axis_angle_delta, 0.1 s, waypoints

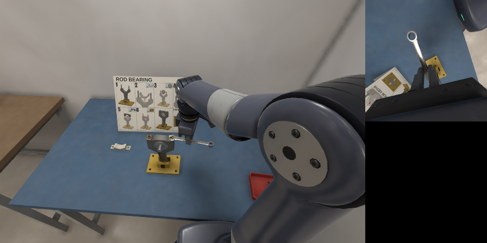R 403 147 213, 1 -2 -100, -97 23 -1, 14. Base. Head 2 45. Camera 24 157 693, 70 3 -71, 4 -100 0

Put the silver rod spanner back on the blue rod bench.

position: 0.4 0.0 0.1; rotation: 0.02 0.18 0.98 5.3; gripper: 0.0
base: 0.0 0.0 0.0
head: 0.7 0.0
